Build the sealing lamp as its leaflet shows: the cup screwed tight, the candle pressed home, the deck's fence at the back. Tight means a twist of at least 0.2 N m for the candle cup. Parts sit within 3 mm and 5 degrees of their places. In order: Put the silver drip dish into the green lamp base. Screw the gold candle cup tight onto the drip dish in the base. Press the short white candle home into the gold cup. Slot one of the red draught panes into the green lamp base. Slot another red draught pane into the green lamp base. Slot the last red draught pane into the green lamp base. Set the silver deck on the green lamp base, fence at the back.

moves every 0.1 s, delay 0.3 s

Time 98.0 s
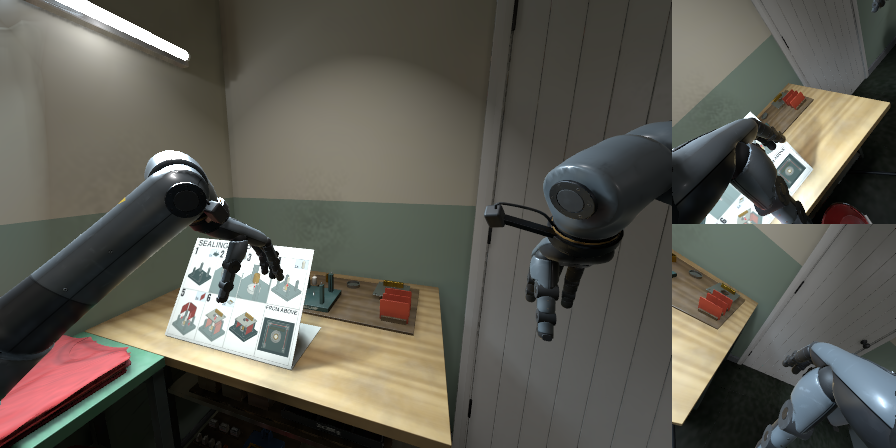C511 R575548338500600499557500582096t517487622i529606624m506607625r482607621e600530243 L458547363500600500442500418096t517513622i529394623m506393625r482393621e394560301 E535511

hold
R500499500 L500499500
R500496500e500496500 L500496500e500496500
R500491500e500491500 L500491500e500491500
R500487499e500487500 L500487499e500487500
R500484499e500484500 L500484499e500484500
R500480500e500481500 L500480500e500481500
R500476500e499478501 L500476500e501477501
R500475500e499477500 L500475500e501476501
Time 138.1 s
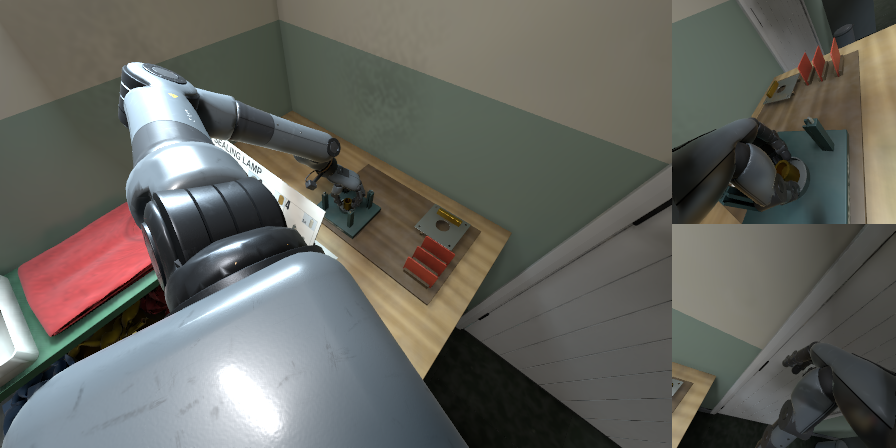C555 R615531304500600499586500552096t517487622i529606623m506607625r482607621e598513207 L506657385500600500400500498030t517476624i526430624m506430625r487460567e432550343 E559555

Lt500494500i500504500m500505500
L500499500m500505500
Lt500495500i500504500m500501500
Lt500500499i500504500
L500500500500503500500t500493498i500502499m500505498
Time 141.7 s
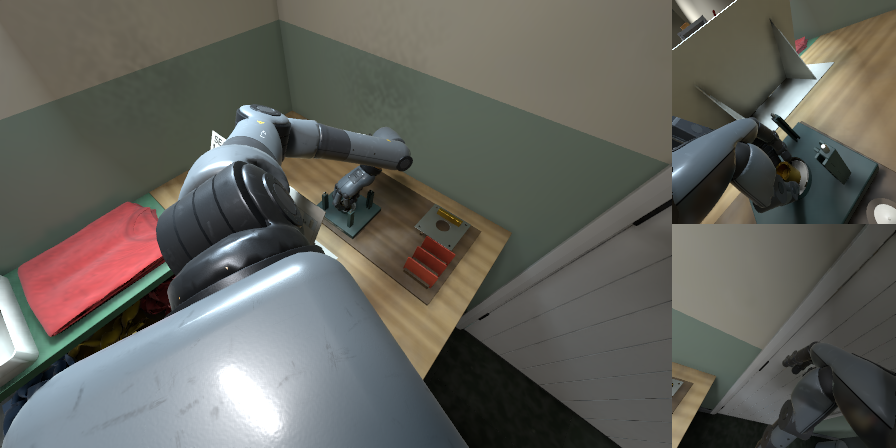C555 R615531304500600500586500552096t517487622i529606623m506607625r482607621e599513207 L507656385500600500578500563029t517477623i526431624m506431624r487460564e464571352 E559555

L499500499500448499500
L499500499500448499500
L499499499500448499500
L499499500500448499500
L500499500500448499500
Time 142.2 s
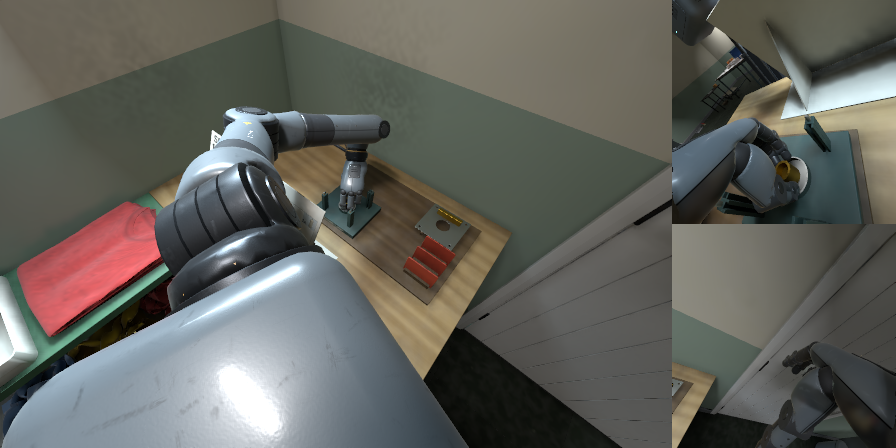C555 R615531304500600499586501552096t517487622i529606623m506607625r482607621e598512207 L507657385499600501500499600030t517477623i526430624m506431624r487460567e458570351 E559555

L500500499500448499500
L500500498501448499500e472465492
L500500498501450499500
L500500498500455498500
L501500498500473498500
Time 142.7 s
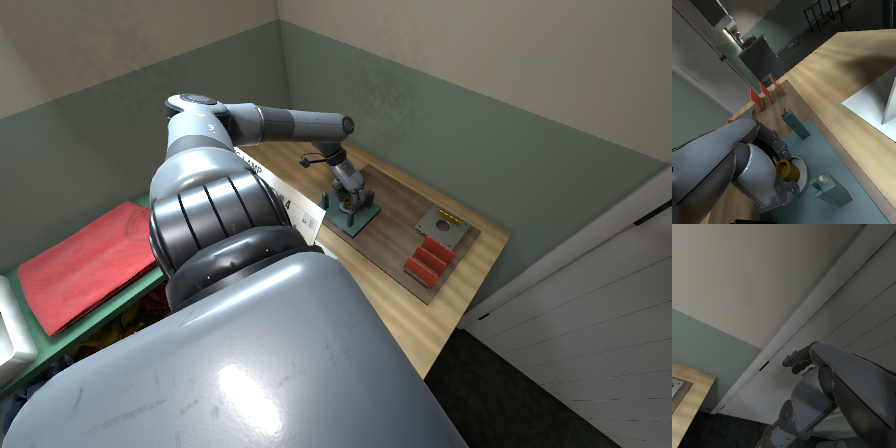C555 R615531304500600499586501552096t517487622i529606623m506607625r482607621e599512207 L506657385499600500411499546030t517477623i526430624m506431624r487460567e436556345 E559555

L501500499501491499500
hold
hold
Lt500498500i500502500m500502500
L500500499499500500500t500496500i500504500m500504500
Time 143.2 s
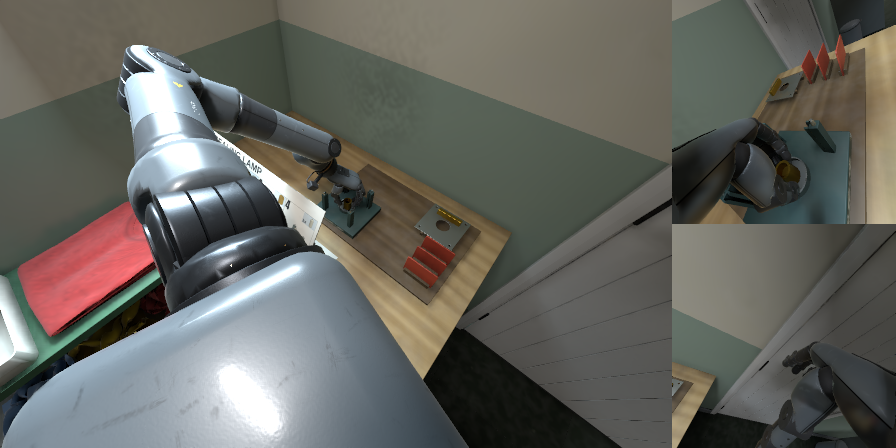C555 R615531304500600499586500552096t517487622i529606623m506607625r482607621e598512207 L506656385500600500400500494030t517477623i526430624m506431624r487460567e434546345 E559555

Li500504500
Lt500497500i500504500m500501500
Lt499497500i500504500m500499500
L499500500500504501500i500499500
L499500500500521501500t501488497i500506498m500507498r500500499e499518499
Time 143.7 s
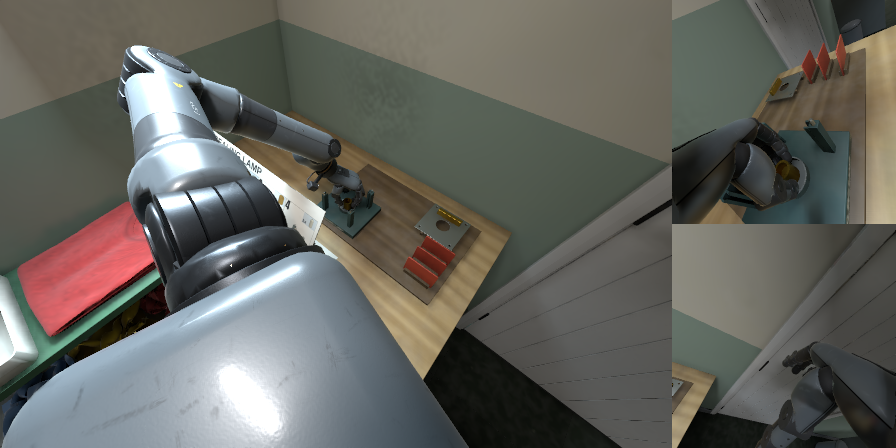C555 R615531304500600500586500552096t517487622i529606623m506607625r482607621e599512207 L506657385500600499400500494023t517473623i525434625m506433624r487460567e434546345 E559555

L499500501500539500500t503474491i499515495m500514495r500500497
L500500501500548500500t504465484i498521493m500519492
L500500501500551500500t504467485i498519493r500500497e525536507
L500499501500551500500r500500497
L501500501500551500500t503470487i499517494m500517493r500500497
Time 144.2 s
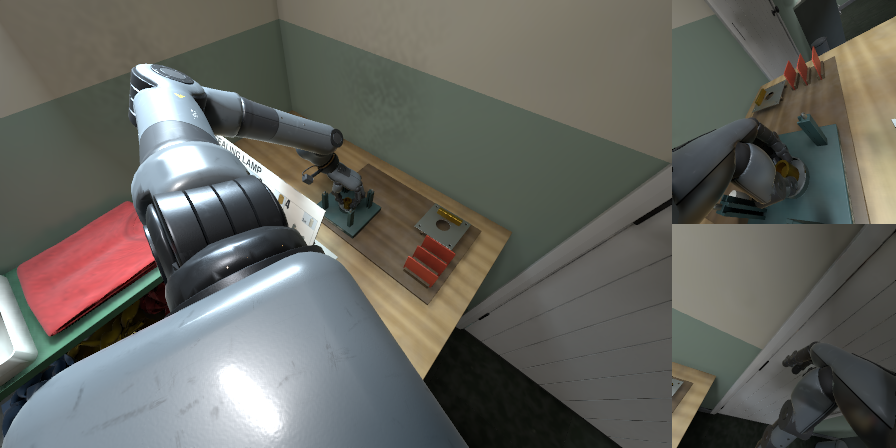C555 R615530304500600500586500552096t517487622i529606623m506607625r482607621e599512207 L506656385500600500406500533017t518469623i525436624m506434624r487460565e436558345 E559555

L501500501500552501500t503473489i499515495m500516494r500500497
L501500500500552501500t502476491i499514496m500514495r500500497
L501500500500552501500t502478492i499512496m500513495e533507507
L501500500500552501500t501480493i499511497m500511496r500499498
L501500499500552501500t501482494i499509497m500510496
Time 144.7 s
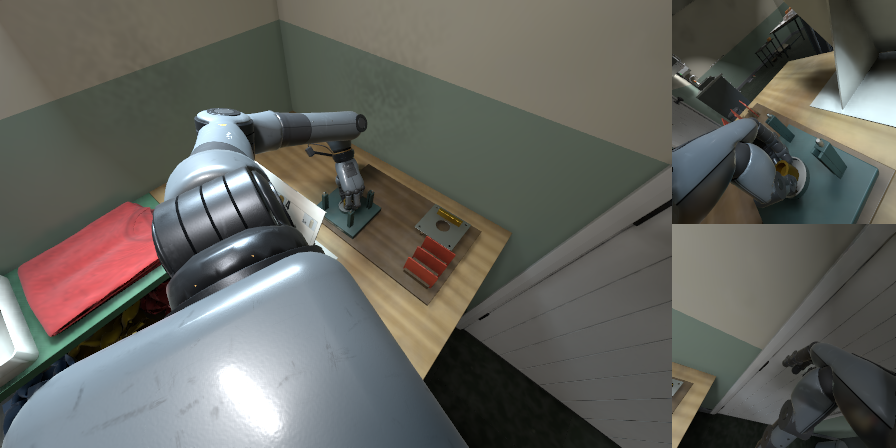C555 R615531304500600500586500552096t517487622i529606623m506607625r482607621e599513207 L506657385501600500465500594017t518469623i525437624m506435624r487460561e451570349 E559555

L501500499500551501500t501484495i499508498m500509497r500499499
L501500499500551501500t501484495m500508497r500499499
L501500499500549500500t501485495i499507498r500499499
L501500499500535500500t501484495r500499499
L500500498500519500500t500488497i500506498m500506498
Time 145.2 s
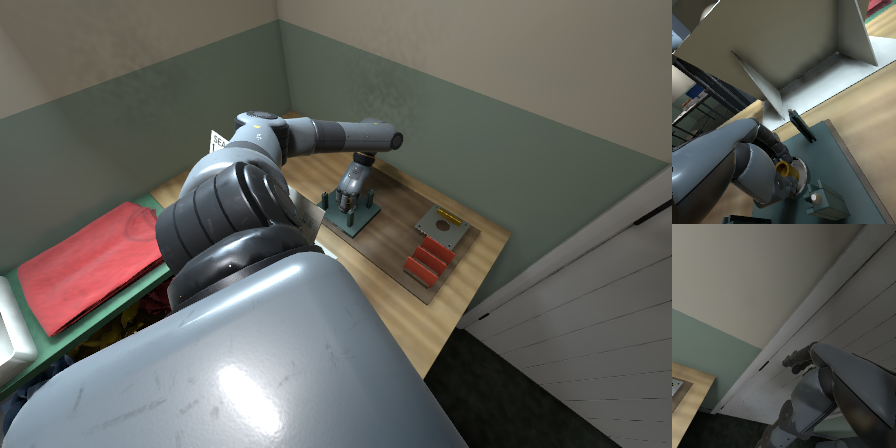C555 R615531304500600499586501552096t517487622i529606623m506607625r482607621e598512207 L507657385500600500566500575018t517470623i525437625m506435624r487458557e464572351 E559555

Lt500496499i500502499m500502499
L500500499500502500500t500501500i500499500m500499500r500501501
Li500499500m500498500
Lt500501500i500498500m500498500
Lt500502500i500497500m500498500
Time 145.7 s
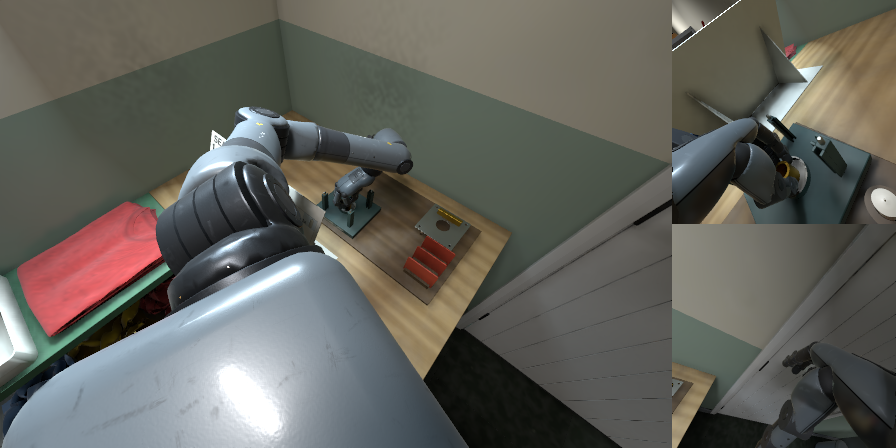C555 R615531304500600499586500552096t517487622i529606623m506607625r482607621e599512207 L507657385500600499592500540019t518471623i525437625m506435624r486457556e463571352 E559555

Lt500503500i500496500m500497500
Lm500498500
Li500497500r500500502
Lt499500500r500501505
Lt499500500i500499500r500501505
Lr500501505
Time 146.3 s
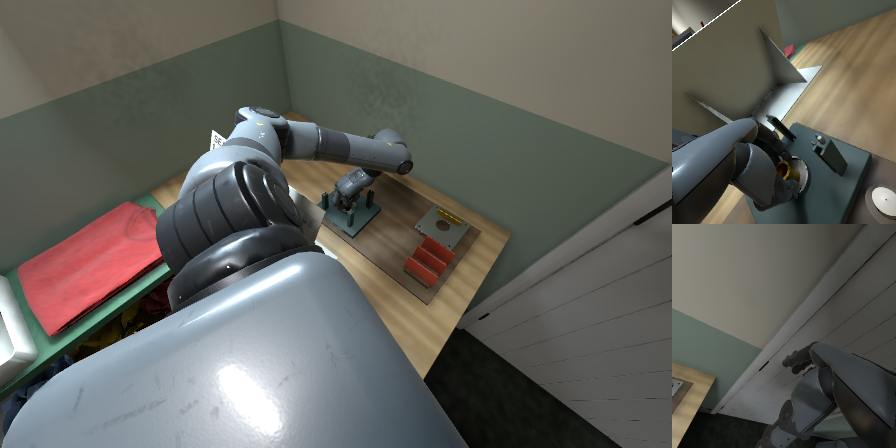C555 R615531304500600499586500552096t517487622i529606623m506607625r482607621e599512207 L507657385500600499592500539028t518476623i525431625m506431624r487458557e463571352 E559555

Lr500500504
L500500500500495500500r500500503
L499500499500488500500r500500502
L499500499500473500500
L499500500500458500500e503502500
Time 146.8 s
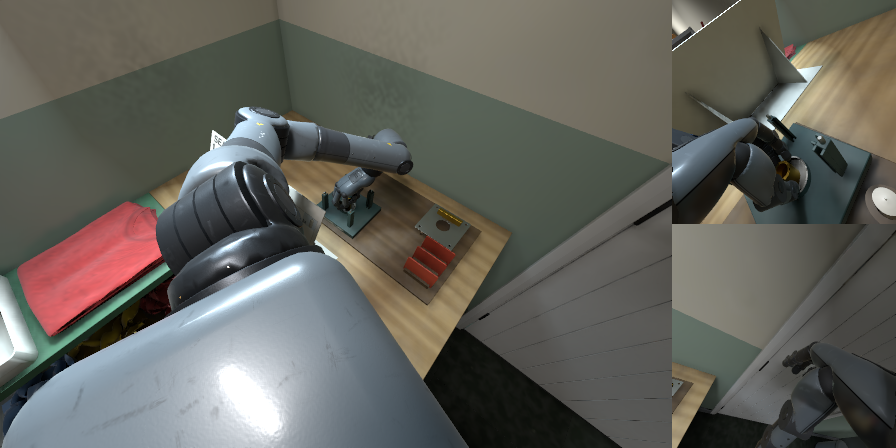C555 R615531304500600499586500552096t517487622i529606623m506607625r482607621e599512207 L507657385500600499592500539029t517476623i526430625m506431625r487460564e463571352 E559555

L500500500500451500500
L500499500500449500500
L499500499500449500500
L498499500500449500500
L499499500500449499500
